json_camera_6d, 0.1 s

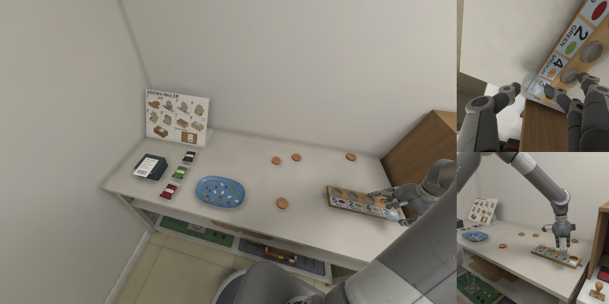R 692 252 690, 16 65 74, -18 -72 67, 42, tips 0 -35 176, 30 95 177, 0 30 178, -30 95 176. Base. Camera 764, 0 -68 -73
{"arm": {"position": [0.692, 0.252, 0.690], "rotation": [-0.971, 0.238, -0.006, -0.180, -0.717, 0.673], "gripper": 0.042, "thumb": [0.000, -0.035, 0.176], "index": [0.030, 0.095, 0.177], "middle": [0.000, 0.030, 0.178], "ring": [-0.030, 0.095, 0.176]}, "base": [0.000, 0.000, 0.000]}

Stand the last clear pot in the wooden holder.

{"arm": {"position": [0.717, 0.223, 0.719], "rotation": [-0.967, 0.255, 0.014, -0.180, -0.720, 0.670], "gripper": 0.027, "thumb": [0.000, -0.027, 0.174], "index": [0.030, 0.094, 0.177], "middle": [0.000, 0.017, 0.174], "ring": [-0.030, 0.095, 0.177]}, "base": [0.000, 0.000, 0.001]}
